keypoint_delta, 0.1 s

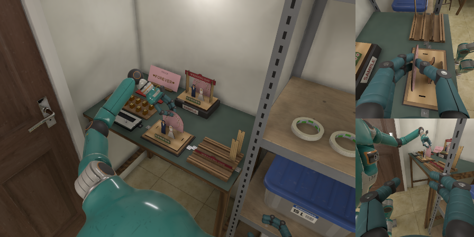R 260 839 418, -66 9 75, 75 -3 66, 60, tips 0 -39 145, 12 38 146, -12 38 146. L -29 825 971, 69 65 -31, -48 9 -87, 0, tips 0 7 145, 12 -7 147, -12 -7 146. Base. Camera 951, 0 66 75, 100 0 0

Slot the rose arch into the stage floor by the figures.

R500500500497500497504499503t500500500i500500500m500500500 L500506500t500472482i500527484m500523487 B500500500
